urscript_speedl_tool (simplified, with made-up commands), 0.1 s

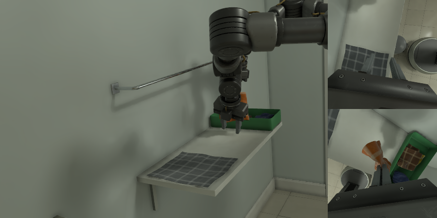R 282 326 1490, -14 98 11, -10 -13 99, 3. L 201 383 1198, 4 88 48, 80 26 -54, 44. Base. Camera 1339, -3 23 97, 99 12 0

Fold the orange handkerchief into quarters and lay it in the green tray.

right: speedl(in_tool([-0.028, 0.062, -0.022, -0.15, 0.13, -0.39]), a=5)
right: rq_move(242)
left: speedl(in_tool([0.000, 0.000, 0.000, 0.00, 0.00, 0.00]), a=5)
left: rq_move(153)
set_base([0.000, 0.000, 0.00])
